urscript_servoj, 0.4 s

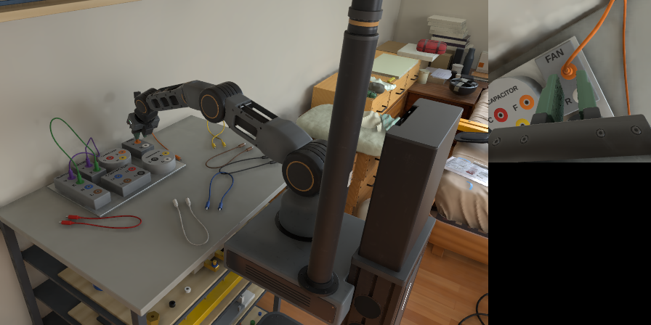R joints 6 69 43 -12 35 19, 787 -95 93, 53 -17 -83, -30 -95 0, 20. Torso joints 518. Base. Camera -283 806 772, 48 -72 -50, -82 -58 4
servoj([0.1001, 1.1987, 0.7591, -0.2013, 0.6128, 0.3328])
rq_move(202)
set_torso([0.518])
set_base([0.000, 0.000, 0.0000])

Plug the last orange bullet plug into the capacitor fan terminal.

servoj([0.1579, 0.9484, 1.0634, -0.1078, 0.7838, 0.1726])
rq_move(172)
set_base([0.000, 0.000, 0.0003])
